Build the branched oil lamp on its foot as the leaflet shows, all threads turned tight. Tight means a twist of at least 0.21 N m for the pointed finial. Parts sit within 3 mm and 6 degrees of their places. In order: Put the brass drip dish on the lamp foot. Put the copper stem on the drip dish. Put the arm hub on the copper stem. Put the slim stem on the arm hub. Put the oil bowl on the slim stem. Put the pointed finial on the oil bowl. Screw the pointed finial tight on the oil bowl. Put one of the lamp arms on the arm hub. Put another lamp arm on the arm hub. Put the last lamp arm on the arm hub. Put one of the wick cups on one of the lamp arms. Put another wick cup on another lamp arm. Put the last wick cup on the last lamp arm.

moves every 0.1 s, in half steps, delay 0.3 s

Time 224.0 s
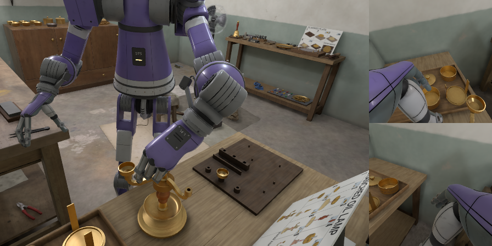C529 R396610412533590473437500423096t515488623i521606624m504606625r487607622e375585515 L489588350471592527560496580034t515487624i515420626m506456574r490460566e524554428

L575538561500470500500
L575538561500470500500
L574538559501470502500
L575538561501470502500
L573538562500470500500
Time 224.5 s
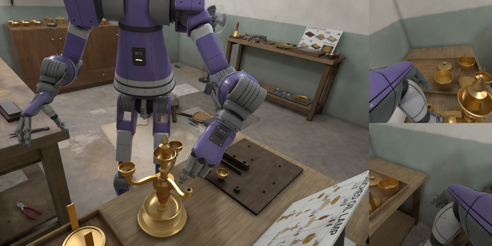C529 R396610412533590473437500423096t515488623i521606624m504606625r487607622e375585515 L510596363464592515534498594034t515487624i515420626m506456574r490460566e540571449

L570540564498470501500
L566540566498470501500
L561540569500470500500
L555542574500470500500
L547544577500470500500
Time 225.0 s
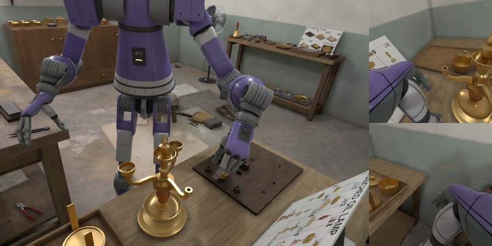C529 R396610412533590473437500423096t515488623i521606624m504606625r487607622e375585515 L529607379461592503505499600034t515487624i515420626m506456574r490460566e550579474

L542546580500470500500e473516596
L536544582500470500500e462516593
L530544584500470500500
L526544581500472500500
L522540575500474500500
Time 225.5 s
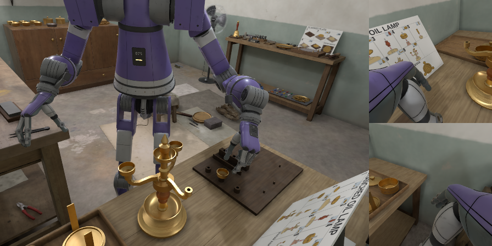C529 R396610412533590473437500423096t515488623i521606624m504606625r487607622e375585515 L543617397461592492479500598034t515487624i515420626m506456574r490460566e548583501

L515530555500480500500
L510518532500488500500
L504510517
hold
L500500500
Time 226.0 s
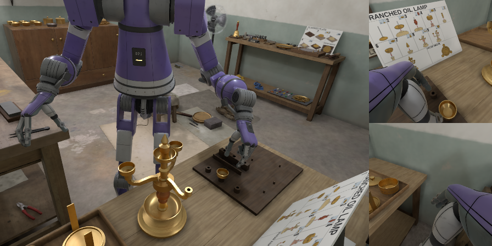C529 R396610412533590473437500423096t515488623i521606624m504606625r487607622e375586515 L550628419464591481454500589034t515487624i515420626m506456574r490460566e536585522

hold
L499502498
L491506494
L479514487
L468524481
L463532477
